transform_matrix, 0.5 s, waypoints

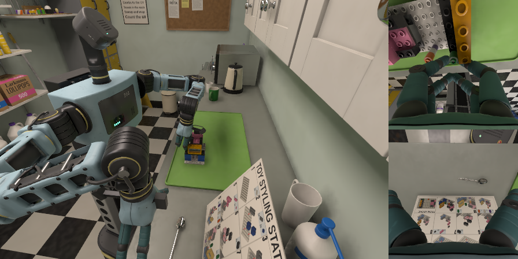R 466 -351 222, 0 0 -100, -25 97 0, 112, tips 19 -95 113, 19 94 113, -19 94 113, -19 -94 113. L 335 108 84, -16 0 -99, 12 -99 -1, 9, tips 19 13 130, 19 -12 130, -19 -6 130, -19 4 130. Base. Camera 646 -520 636, -31 77 -55, 93 37 0
right matrix: -0.967 -0.255 0.003 0.466 -0.255 0.967 0.001 -0.351 -0.003 0.000 -1.000 0.222; gripper: 0.112; thumb: 0.019 -0.095 0.113; index: 0.019 0.094 0.113; middle: -0.019 0.094 0.113; ring: -0.019 -0.094 0.113
left matrix: 0.980 0.117 -0.161 0.335 0.118 -0.993 -0.005 0.108 -0.160 -0.014 -0.987 0.084; gripper: 0.009; thumb: 0.019 0.013 0.130; index: 0.019 -0.012 0.130; middle: -0.019 -0.006 0.130; ring: -0.019 0.004 0.130
base: 0.000 0.000 0.000

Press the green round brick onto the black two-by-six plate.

right matrix: -0.967 -0.254 0.003 0.466 -0.254 0.967 0.000 -0.352 -0.003 -0.001 -1.000 0.222
left matrix: 0.980 0.118 -0.160 0.335 0.118 -0.993 -0.007 0.109 -0.160 -0.012 -0.987 0.079; gripper: 0.000; thumb: 0.018 -0.004 0.122; index: 0.017 0.016 0.114; middle: -0.019 0.019 0.115; ring: -0.019 -0.020 0.114
